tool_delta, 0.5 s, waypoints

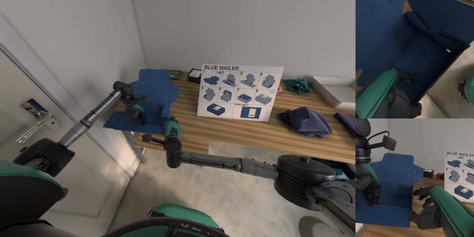R -79 476 361, -43 76 48, 37 -34 87, 45, tips 17 47 121, 29 107 123, 4 106 125, -11 85 117, -21 38 54. L -235 502 414, -21 83 -51, -29 -55 -78, 64, tips 12 -24 122, 21 -105 124, 2 -101 127, -12 -107 121, -28 -103 103. Base. Head 12 42. Camera 1329, -1 74 68, 100 2 0

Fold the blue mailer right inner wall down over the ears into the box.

R538502511499487499494t500500500i484491502m500500500r500512504l500500500 L500498508496501501504t499498500i500499500m501488499r500500500l500498500 B500500500
